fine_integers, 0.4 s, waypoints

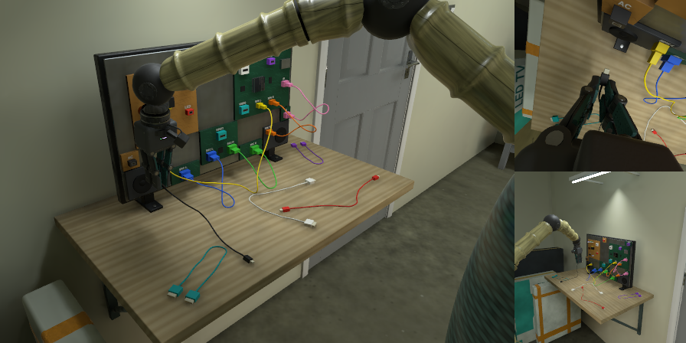R 823 261 149, 13 1 -99, 16 -99 1, 12. Camera 14 575 589, 71 -54 -45, -60 -80 1
82287,26059,14926,-31235,-2498,-2081,1166

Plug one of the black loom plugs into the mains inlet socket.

85912,27082,15291,-31216,-1676,-2345,0
